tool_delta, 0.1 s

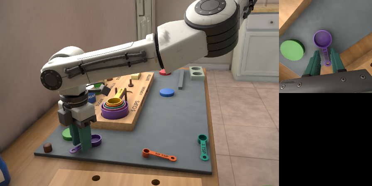R -173 399 565, 0 100 0, 75 0 -66, 29. Base. Camera 436, -2 41 91, 100 4 0

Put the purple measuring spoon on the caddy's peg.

R500500500500500500481 B500500500
